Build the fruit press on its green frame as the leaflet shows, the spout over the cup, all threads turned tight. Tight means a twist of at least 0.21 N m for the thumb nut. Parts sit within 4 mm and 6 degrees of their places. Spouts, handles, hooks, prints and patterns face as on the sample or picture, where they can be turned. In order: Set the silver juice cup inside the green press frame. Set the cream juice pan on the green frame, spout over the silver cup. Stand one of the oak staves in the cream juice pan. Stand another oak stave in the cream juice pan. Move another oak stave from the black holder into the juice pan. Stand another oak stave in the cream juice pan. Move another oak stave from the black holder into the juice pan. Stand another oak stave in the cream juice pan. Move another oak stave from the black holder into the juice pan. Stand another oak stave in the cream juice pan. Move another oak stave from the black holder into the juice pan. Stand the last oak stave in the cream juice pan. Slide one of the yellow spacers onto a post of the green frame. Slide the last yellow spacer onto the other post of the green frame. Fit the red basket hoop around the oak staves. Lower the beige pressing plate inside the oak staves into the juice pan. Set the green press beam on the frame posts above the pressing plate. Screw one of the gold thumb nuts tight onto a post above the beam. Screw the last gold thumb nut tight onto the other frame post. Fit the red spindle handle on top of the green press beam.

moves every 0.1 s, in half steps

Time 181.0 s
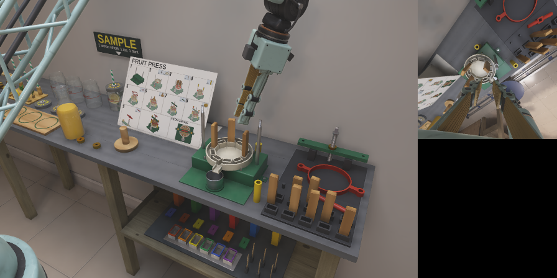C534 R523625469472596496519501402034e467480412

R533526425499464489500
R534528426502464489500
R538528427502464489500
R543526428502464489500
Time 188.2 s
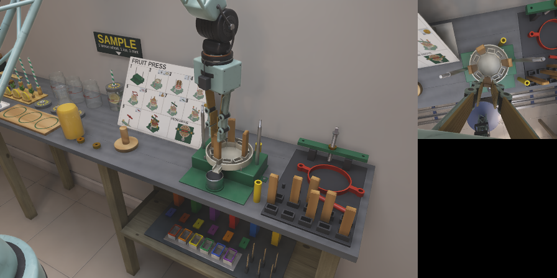C534 R502641471500600500568500426023e447469415

hold
hold
hold
hold
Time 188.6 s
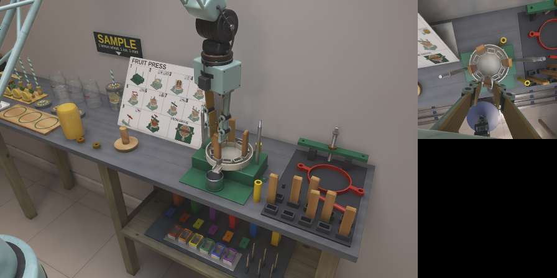C534 R502641471500600500568500426034e447469415

hold
hold
hold
R501480499
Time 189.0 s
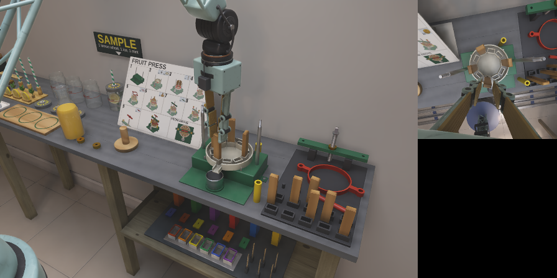C534 R502641471500600500568500426034e447469415

R507458495500504500488
R516440485500514500500
R527442476500524500500
R536460468500532500500
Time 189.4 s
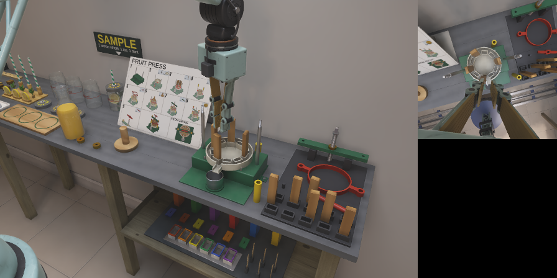C534 R507629467500600500558500418022e444464409

R542484465499534501500
R540504464499536501500
R540514464500536500500
R540516464499536499500
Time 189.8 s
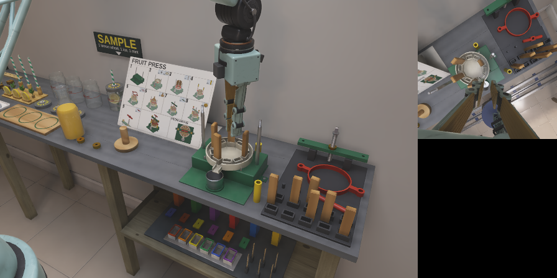C534 R516630460499600501533501406021e449464405

R540520464499536499500
R540520464499534499500
R540520464499534499500
R540520464499536499500
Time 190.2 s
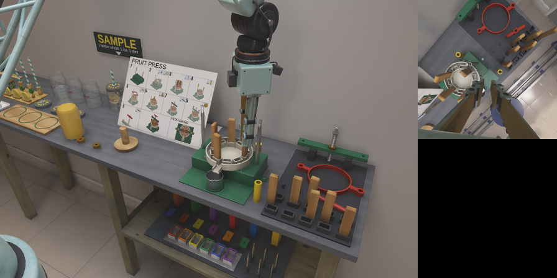C534 R524634452499600500507500400021e456467402

R540520464500536497500
R542518462500536497500
R540520464499534499500
R540520464499534499500
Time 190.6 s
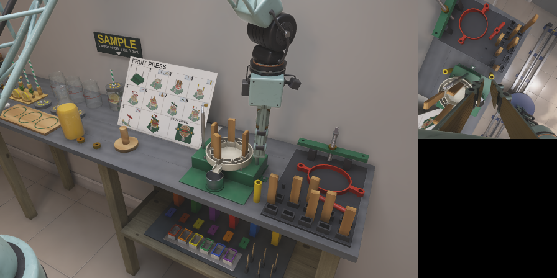C534 R533639444499600500480500402022e463470399

R539520465499534499500
R539518465499534499500
R536518468500532497500
R528514474500524497500
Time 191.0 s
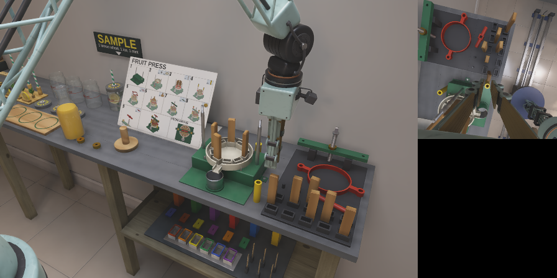C534 R542643436499600501456500410022e470474396

R516508482499516499500
R507504493499508499500
hold
R500500500
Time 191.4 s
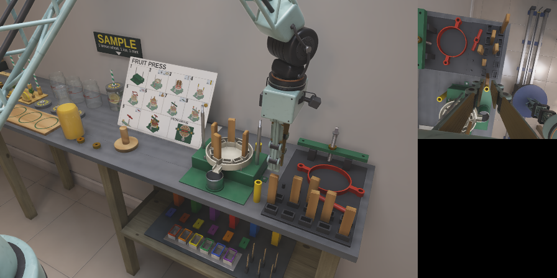C534 R543643435499600500452500413021e471474395

hold
R500502500
R500516500
R500534500
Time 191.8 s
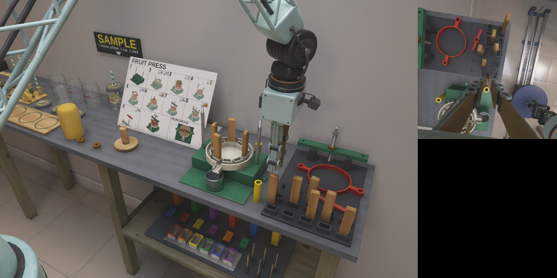C534 R543646435500600500452500412022e472475396

R501550501500502500500
R500552500
R500540500
R500526500
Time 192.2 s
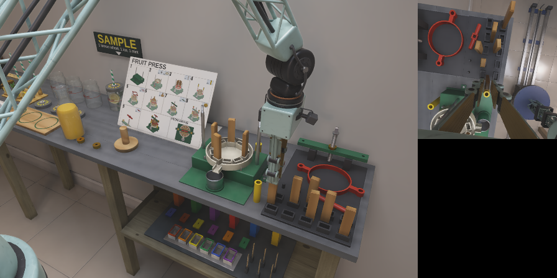C534 R543656435499600500451499413022e477480399

R500510500
R500504500
hold
R500500500500500500487
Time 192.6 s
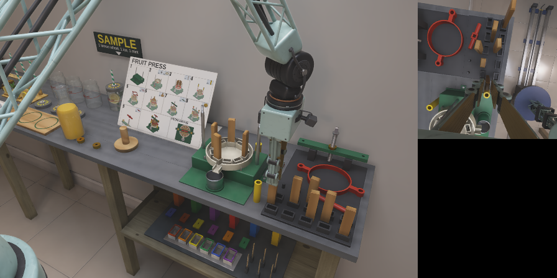C534 R543657435500600500451500413022e478481399

hold
hold
hold
hold
